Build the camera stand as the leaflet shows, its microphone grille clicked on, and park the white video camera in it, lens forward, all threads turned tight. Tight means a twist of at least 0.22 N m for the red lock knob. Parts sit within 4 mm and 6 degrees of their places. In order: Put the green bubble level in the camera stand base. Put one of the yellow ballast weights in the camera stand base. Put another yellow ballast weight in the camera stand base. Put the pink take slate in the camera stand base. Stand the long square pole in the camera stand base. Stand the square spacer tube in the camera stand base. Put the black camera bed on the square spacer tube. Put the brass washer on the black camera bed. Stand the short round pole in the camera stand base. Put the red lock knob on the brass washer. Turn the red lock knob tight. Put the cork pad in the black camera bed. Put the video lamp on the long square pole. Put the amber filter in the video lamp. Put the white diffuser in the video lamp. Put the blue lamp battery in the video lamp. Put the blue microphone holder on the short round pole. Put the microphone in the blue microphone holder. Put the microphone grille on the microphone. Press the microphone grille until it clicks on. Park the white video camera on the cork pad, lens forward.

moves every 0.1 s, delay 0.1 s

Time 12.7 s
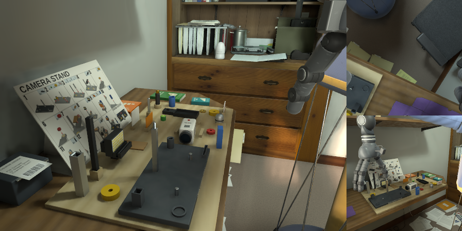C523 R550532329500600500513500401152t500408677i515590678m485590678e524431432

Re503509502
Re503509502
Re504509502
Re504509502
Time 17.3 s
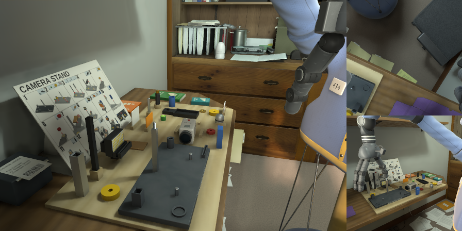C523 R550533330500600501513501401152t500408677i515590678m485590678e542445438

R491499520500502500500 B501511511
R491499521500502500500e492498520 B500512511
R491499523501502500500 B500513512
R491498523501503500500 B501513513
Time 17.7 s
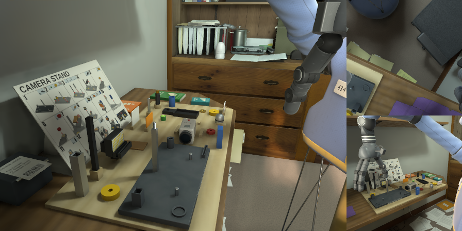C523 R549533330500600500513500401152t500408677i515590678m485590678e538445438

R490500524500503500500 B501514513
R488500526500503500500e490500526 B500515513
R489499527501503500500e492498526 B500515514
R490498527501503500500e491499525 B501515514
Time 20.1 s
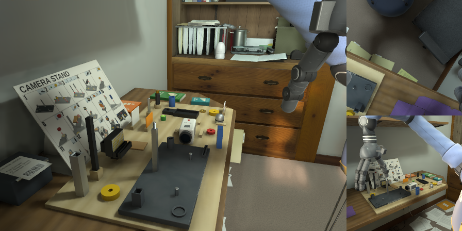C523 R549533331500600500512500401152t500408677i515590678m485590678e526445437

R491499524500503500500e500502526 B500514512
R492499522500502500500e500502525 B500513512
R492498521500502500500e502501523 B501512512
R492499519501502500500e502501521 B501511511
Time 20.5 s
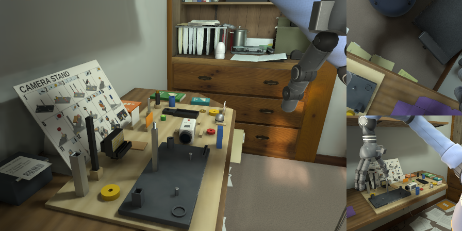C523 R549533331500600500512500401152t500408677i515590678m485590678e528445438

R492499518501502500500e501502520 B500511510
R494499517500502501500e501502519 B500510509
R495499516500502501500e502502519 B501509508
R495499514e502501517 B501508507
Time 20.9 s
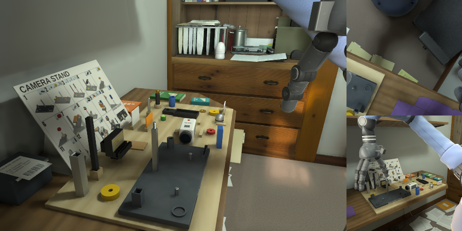C523 R549533331500600500512500401152t500408677i515590678m485590678e529445438

R495499513501501500500e501502514 B500507507
R496498511500502500500e501502513 B500507507
R497498510e501502512 B500506506
R498498508e501501510 B500505504
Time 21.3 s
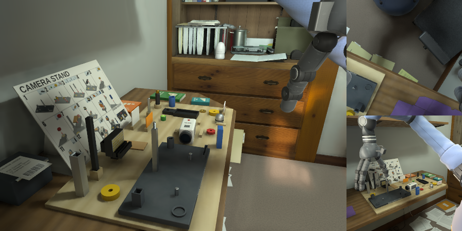C523 R548533331500600500512500401152t500408677i515590678m485590678e530445438

R498499507501501500500e500502508 B500504504
R499499505e500501506 B500503503
R500499503 B500502502
R501499502
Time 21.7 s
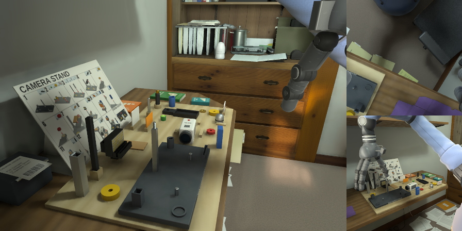C523 R549533331500600501512501401152t500408677i515590678m485590678e531445438

R501499501
hold
hold
hold
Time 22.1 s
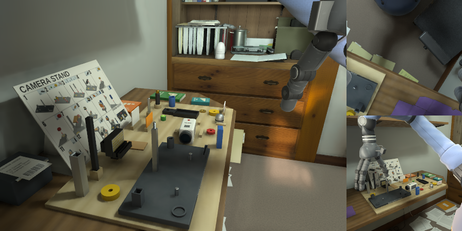C523 R548533332500600501512501401152t500408677i515590678m485590678e532445438

R502500500
R502505500e499508502
R501513500e499516502
R501520499e498523501
R501524499e496526501
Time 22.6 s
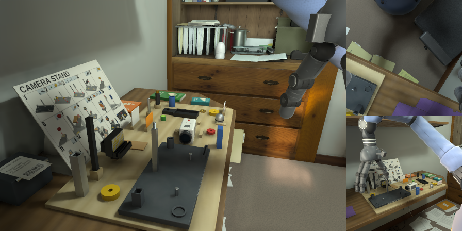C523 R548537332500600501512501401152t500408677i515590678m485590678e532448438

R502523500e497525501
R502521500e498524502
R502519500e499523502
R501518499e499522502
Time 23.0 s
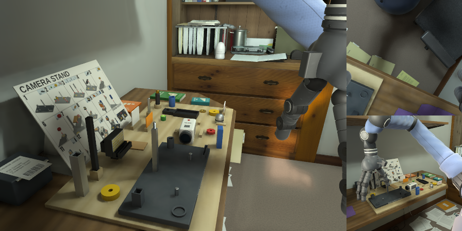C523 R549548332500600501512501401152t500408677i515590678m485590678e531458438

R501515499e500520502
R502507500e501514502
R502501500e501506502
hold
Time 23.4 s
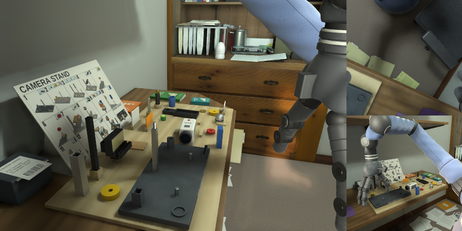C523 R548553332500600501512501401152t500408677i515590678m485590678e531465438

hold
hold
R500501514496499494500e501508532
R498502529493499488500e505515562
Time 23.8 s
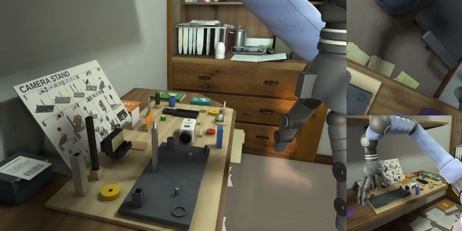C523 R549553332501600501512500401152t500408677i515590678m485590678e532465438

R496502537490499486500e508522574
R496502535488498487500e507531573
R496502532488498488500e502542568
R495502531488498491500e501550565
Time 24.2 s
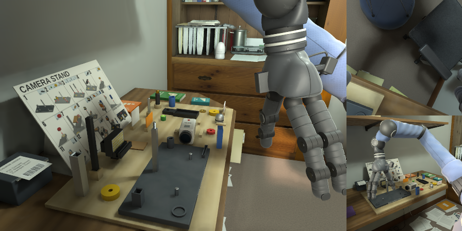C523 R547555347521597485513482403152t500408677i515590678m485590678e535474466

R495502530487498494500e505553562
R495502531486499496500e509557562
R494501530486499497500e512558558
R494500531486499500500e517558555
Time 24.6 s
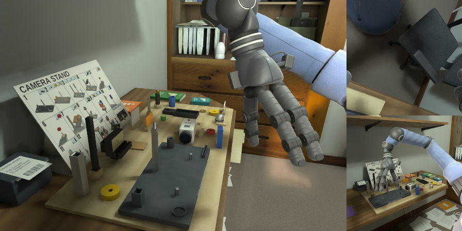C523 R544556360530589466513461409152t500408677i515590678m485590678e537496494

R494500531486500503500e522558551
R494499531486501504500
R493499532487501506500
R492499535488501507500
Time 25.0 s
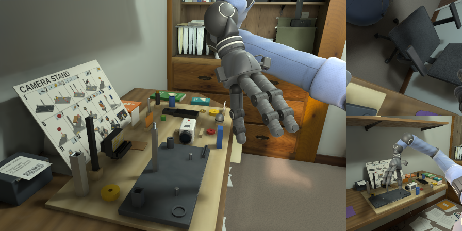C523 R541556374526581447515443420152t500408677i515590678m485590678e546522517

R492498537489501509500
R492498542490501510500
R490498548491502511500e536563526
R491498543493502510500e534546522
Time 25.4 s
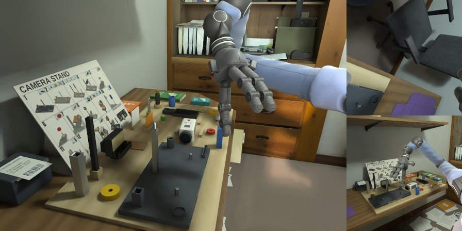C523 R536556391515573433522432430152t500408677i515590678m485590678e557550531

R493498535497501508500e528529516
R496498526499501505500e521518511
R497498517500501503500e515508508
R497498515500500503500e516502509
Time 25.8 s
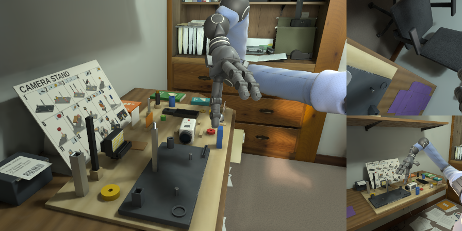C523 R533556404507570429528430434152t500408677i515590678m485590678e568564537

R497498516500500503500e519502510
R497498517500500503500e520502510
R497499517500500503500e519499510
R497499516501500503500e521497510
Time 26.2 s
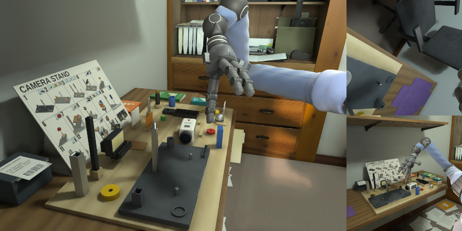C523 R531555411504570428531431434152t500408677i515590678m485590678e575564541

R497499517501501503500e521497510
R496499517501501503500e520497509
R496499517501500503500e522496509
R497499518501500503500e521495509
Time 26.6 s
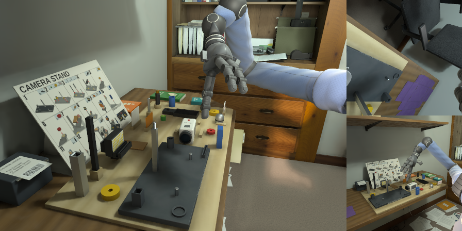C523 R529555419500570429533433434152t500408677i515590678m485590678e583562545

R496499520502500502500e522492508
R495499521502500502500e524487509
R495500520503500503500e522486508
R495500520503500503500e521485508
